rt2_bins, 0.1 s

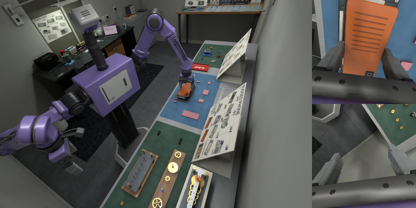R 370 -390 292, 0 0 -100, 97 -25 0, 94. L 338 432 55, 0 0 -100, 97 24 0, 77. Base. Camera 822 -306 801, -54 45 -71, 74 66 -14

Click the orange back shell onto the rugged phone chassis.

0 128 128 128 128 128 128 0 127 128 128 128 128 128 74 128 128 128
